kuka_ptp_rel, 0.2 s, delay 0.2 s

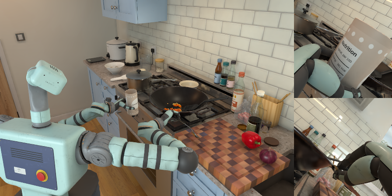R joints 16 84 -18 136 20 -113 136, 485 -447 115, 67 -50 -55, 38 -40 83, 0, tips 14 36 104, 18 45 106, 3 44 105. L joints 64 9 -45 99 19 -58 137, 529 -200 140, 16 -97 -21, -99 -15 -6, 53, tips 13 -7 104, 17 -72 106, 4 -73 106. Torso joints 203. Camera -519 -593 721, 86 26 -44, 27 -96 -3

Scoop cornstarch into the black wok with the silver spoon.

R: PTP_REL {A1 -2.04, A2 4.77, A3 5.94, A4 -0.59, A5 2.58, A6 9.99, A7 1.67}
L: PTP_REL {A1 1.84, A2 5.27, A3 -2.13, A4 -0.43, A5 0.73, A6 9.12, A7 -3.65}
L: GRIP(37.7)
SET_torso({t1 4.4})
